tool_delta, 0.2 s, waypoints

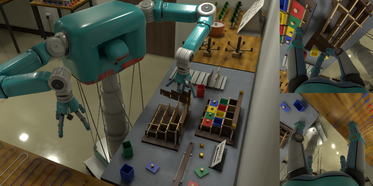R -306 715 725, -2 100 0, -91 -1 42, 126, tips 0 -73 123, 72 0 123, 0 72 123, -72 0 123. L 171 835 1045, -2 100 3, -58 1 -81, 0, tips 0 5 122, 76 0 122, 0 -6 123, -85 0 117. Base. Camera 1045, -3 62 78, 100 5 0

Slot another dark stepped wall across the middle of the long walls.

R500500500500500500500t500500500i500500500m500500500r500500500 L504548509499500479500t500473476i501500500m500538459r500500500 B500500500
